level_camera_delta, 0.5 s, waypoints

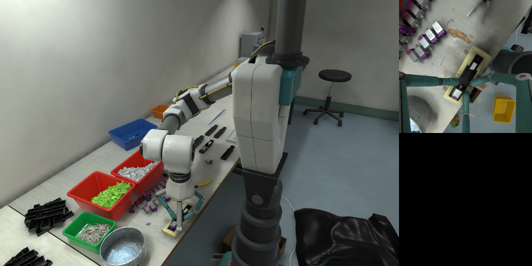R -75 659 552, -6 100 1, 88 5 -48, 26, tips 0 -21 167, 15 10 166, -15 10 166. Base. Camera 657, -1 50 87, 100 2 0

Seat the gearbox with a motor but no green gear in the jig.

R500501500500500500506t500497500i503502501m497501500 B500500500
